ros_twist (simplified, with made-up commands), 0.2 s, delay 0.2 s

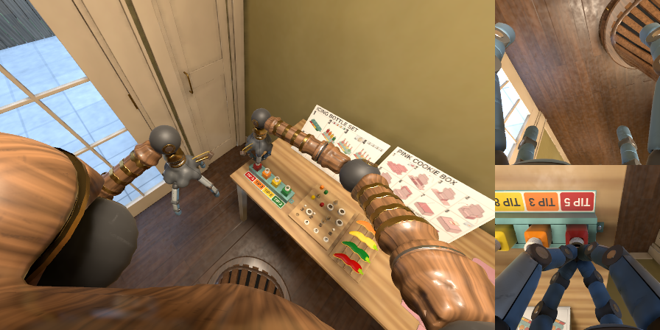R 678 136 133, 0 0 -100, 97 26 0, 6, tips 0 -13 180, 12 0 180, 0 12 181, -15 0 179. L 365 340 268, -1 0 -100, 0 -100 0, 195, tips 0 110 179, 110 0 179, 0 -110 179, -110 0 179. Base. Camera 104 24 934, 53 16 -83, 29 -96 0

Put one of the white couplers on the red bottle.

right_twist: {linear: {x: -0.001, y: 0.005, z: -0.016}, angular: {x: 0.00, y: 0.00, z: 0.00}}
right_gripper: {position: 0.000}
right_thumb: {thumb_x: 0.000, thumb_y: 0.000, thumb_z: 0.000}
right_index: {index_x: 0.000, index_y: 0.000, index_z: 0.000}
right_middle: {middle_x: 0.000, middle_y: 0.000, middle_z: 0.000}
right_ring: {ring_x: 0.000, ring_y: 0.000, ring_z: 0.000}
left_twist: {linear: {x: 0.000, y: 0.000, z: 0.000}, angular: {x: 0.00, y: 0.00, z: 0.00}}
left_gripper: {position: 0.195}
left_thumb: {thumb_x: 0.000, thumb_y: 0.000, thumb_z: 0.000}
left_index: {index_x: 0.000, index_y: 0.000, index_z: 0.000}
left_middle: {middle_x: 0.000, middle_y: 0.000, middle_z: 0.000}
left_ring: {ring_x: 0.000, ring_y: 0.000, ring_z: 0.000}
cmd_vel: {linear: {x: 0.000, y: 0.000}, angular: {z: 0.00}}
